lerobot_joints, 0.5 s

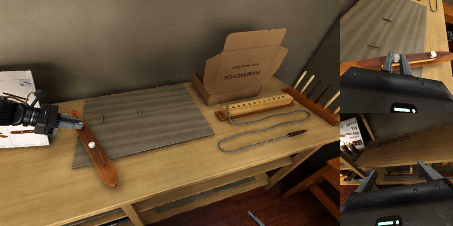R joints -8 54 -98 106 75 4 -148, 226 -295 609, 88 32 -34, 34 -94 0, 110. L joints 75 65 -74 99 -51 26 -122, 554 302 904, 24 -76 -61, -96 -29 -1, 19. Torso joints 630. Base. Camera 132 -8 1330, 72 -8 -69, -10 -99 0
{"right_j1.pos": -8.4, "right_j2.pos": 53.6, "right_j3.pos": -97.8, "right_j4.pos": 105.9, "right_j5.pos": 75.1, "right_j6.pos": 3.9, "right_j7.pos": -148.4, "right_grip.pos": 100, "left_j1.pos": 75.0, "left_j2.pos": 65.3, "left_j3.pos": -73.7, "left_j4.pos": 98.9, "left_j5.pos": -50.6, "left_j6.pos": 26.4, "left_j7.pos": -121.9, "left_grip.pos": 17, "t1.pos": 629.8, "forward.pos": 0.0, "left.pos": 0.0, "turn_left.pos": 0.0}

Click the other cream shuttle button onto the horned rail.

{"right_j1.pos": -8.4, "right_j2.pos": 53.6, "right_j3.pos": -97.8, "right_j4.pos": 105.8, "right_j5.pos": 75.1, "right_j6.pos": 3.9, "right_j7.pos": -148.4, "right_grip.pos": 100, "left_j1.pos": 72.3, "left_j2.pos": 65.7, "left_j3.pos": -75.3, "left_j4.pos": 97.3, "left_j5.pos": -49.6, "left_j6.pos": 29.1, "left_j7.pos": -127.1, "left_grip.pos": 0, "t1.pos": 629.9, "forward.pos": 0.0, "left.pos": 0.0, "turn_left.pos": 0.0}
